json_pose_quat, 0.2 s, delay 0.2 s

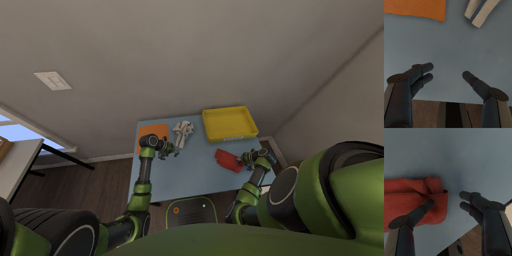R 331 -411 812, -7 -9 -99, -63 -77 11, 48, tips 0 -35 146, 12 30 146, -12 30 147. L 432 91 910, 0 0 -100, 0 -100 0, 55, tips 0 37 146, 12 -36 147, -12 -36 147. Base. Head -8 56. Camera 103 -10 1705, 55 -8 -83, -14 -99 0
{"right": {"position": [0.331, -0.411, 0.812], "rotation": [0.053, 0.941, -0.335, -0.017], "gripper": 0.048, "thumb": [0.000, -0.035, 0.146], "index": [0.012, 0.030, 0.146], "middle": [-0.012, 0.030, 0.147]}, "left": {"position": [0.432, 0.091, 0.910], "rotation": [0.000, -1.000, -0.002, -0.002], "gripper": 0.055, "thumb": [0.000, 0.037, 0.146], "index": [0.012, -0.036, 0.147], "middle": [-0.012, -0.036, 0.147]}, "base": [0.000, 0.000, 0.000], "head": [-0.138, 0.978]}

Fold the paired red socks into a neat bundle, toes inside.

{"right": {"position": [0.329, -0.414, 0.812], "rotation": [0.054, 0.941, -0.334, -0.018], "gripper": 0.044, "thumb": [0.000, -0.030, 0.145], "index": [0.012, 0.031, 0.147], "middle": [-0.012, 0.031, 0.147]}}
